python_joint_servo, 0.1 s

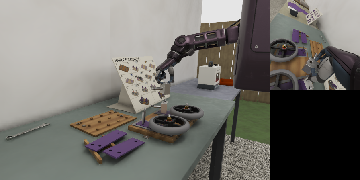R joints 77 83 -88 97 120 -57 -47, 422 -330 162, -11 9 -99, 63 78 0, 13, tips 13 21 91, 14 56 92, 6 37 53, -9 36 47, -18 36 43. Torso joints 707. Base. Camera 85 407 307, 54 -81 -21, -83 -56 1
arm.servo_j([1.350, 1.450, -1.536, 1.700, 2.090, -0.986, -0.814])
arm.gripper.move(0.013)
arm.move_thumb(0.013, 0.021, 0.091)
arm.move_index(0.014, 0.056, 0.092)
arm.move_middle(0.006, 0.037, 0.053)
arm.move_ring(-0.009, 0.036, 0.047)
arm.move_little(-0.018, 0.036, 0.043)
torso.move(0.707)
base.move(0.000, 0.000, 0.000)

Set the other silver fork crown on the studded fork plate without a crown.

arm.servo_j([1.351, 1.451, -1.535, 1.702, 2.089, -0.987, -0.812])
arm.gripper.move(0.000)
arm.move_thumb(0.014, 0.027, 0.088)
arm.move_index(0.016, 0.046, 0.087)
arm.move_ring(-0.009, 0.035, 0.047)
